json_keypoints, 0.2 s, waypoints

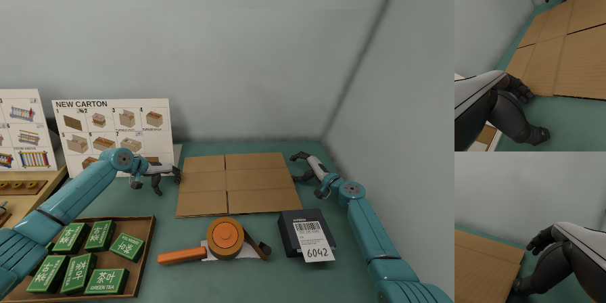R 637 -266 34, 47 52 -71, 85 -6 52, 59, tips 14 11 124, 21 84 126, 4 85 125. L 560 220 17, -12 -7 -99, -75 66 4, 60, tips 15 -9 124, 21 -84 125, 5 -84 125. Base. Head 0 44. Camera 155 0 591, 72 0 -69, 0 -100 0
{"right": {"points": [580.7, -328.8, 118.9, 603.6, -263.6, 13.2, 670.8, -268.7, 53.9], "thumb": [13.9, 10.6, 124.4], "index": [21.1, 84.2, 125.7], "middle": [4.1, 84.6, 125.4]}, "left": {"points": [574.8, 228.2, 136.3, 530.3, 246.2, 19.2, 590.2, 193.1, 15.7], "thumb": [14.9, -9.0, 124.2], "index": [21.2, -84.0, 125.3], "middle": [4.6, -84.3, 124.9]}, "base": [0.0, 0.0, 0.000], "head": [0.000, 0.768]}

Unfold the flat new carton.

{"right": {"points": [581.6, -326.9, 117.8, 603.3, -261.4, 11.4, 673.0, -266.9, 53.7], "thumb": [16.0, 6.6, 124.4], "index": [21.1, 84.3, 125.7], "middle": [4.1, 84.4, 125.4]}, "left": {"points": [574.9, 227.1, 132.5, 528.2, 246.5, 16.0, 590.0, 191.3, 11.6], "thumb": [14.8, -9.2, 124.2], "index": [22.0, -85.2, 125.1], "middle": [3.7, -90.3, 126.9]}, "base": [0.1, 0.0, 0.000], "head": [0.001, 0.768]}
